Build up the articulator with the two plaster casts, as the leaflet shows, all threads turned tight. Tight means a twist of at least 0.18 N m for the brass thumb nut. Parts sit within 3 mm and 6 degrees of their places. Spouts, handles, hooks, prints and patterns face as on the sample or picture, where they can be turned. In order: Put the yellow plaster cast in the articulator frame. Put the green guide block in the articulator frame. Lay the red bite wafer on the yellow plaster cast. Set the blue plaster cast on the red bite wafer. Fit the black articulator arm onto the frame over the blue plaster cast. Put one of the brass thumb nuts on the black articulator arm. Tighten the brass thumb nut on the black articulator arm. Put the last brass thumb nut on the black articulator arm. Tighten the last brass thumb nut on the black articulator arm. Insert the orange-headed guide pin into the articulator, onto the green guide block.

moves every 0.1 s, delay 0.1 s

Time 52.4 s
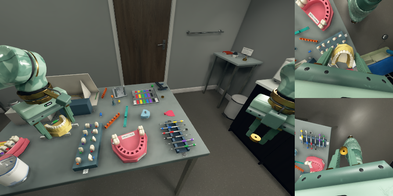C537 R583580305500600500560500420024e631535252 L429580314500600500450500413067e369539271 E503537

B510436513
B511437514
B511435514
B510437513
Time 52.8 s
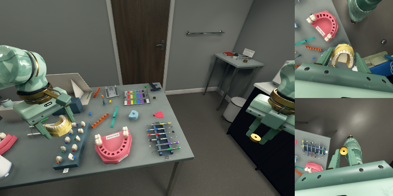C537 R583580305500600500560500420024e630535252 L429580314500600501450500413067e369539271 E503537

B510438513
L500499499 B510441513
B510444513
B509446512
